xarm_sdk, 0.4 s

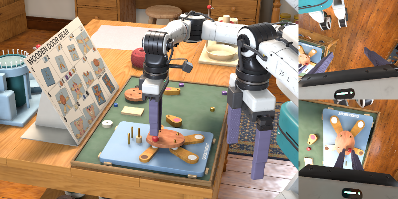R 466 -186 889, 0 1 -100, 45 89 0, 24. L 357 179 1020, 0 0 -100, 0 100 0, 128. Camera 750 1000 1601, -19 -87 -45, -98 21 1
right.set_servo_cartesian([465.9, -185.7, 889.1, 179.8, -0.3, 153.5])
right.set_gripper_position(161)
left.set_servo_cartesian([357.1, 178.7, 1020.2, -180.0, -0.1, -179.9])
left.set_gripper_position(850)

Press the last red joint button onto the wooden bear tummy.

right.set_servo_cartesian([444.8, -260.0, 898.6, 179.7, -0.2, 153.4])
right.set_gripper_position(208)
left.set_servo_cartesian([357.0, 178.4, 1020.4, -180.0, -0.1, -179.9])
